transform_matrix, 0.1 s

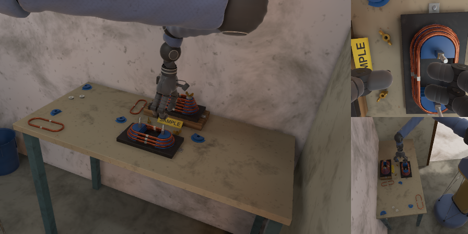R 568 -646 121, 2 0 -100, -91 41 -2, 40, tips 0 -32 159, 15 31 160, -15 30 160. Base. Camera -435 -689 702, 86 0 -51, 5 -99 9
matrix: -0.411 -0.912 0.023 0.568 -0.912 0.411 -0.004 -0.646 -0.006 -0.023 -1.000 0.121; gripper: 0.040; thumb: 0.000 -0.032 0.159; index: 0.015 0.031 0.160; middle: -0.015 0.030 0.160
base: 0.000 0.000 0.000

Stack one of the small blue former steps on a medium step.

matrix: -0.496 -0.868 0.014 0.574 -0.868 0.496 -0.001 -0.705 -0.006 -0.013 -1.000 0.104; gripper: 0.041; middle: -0.015 0.031 0.160
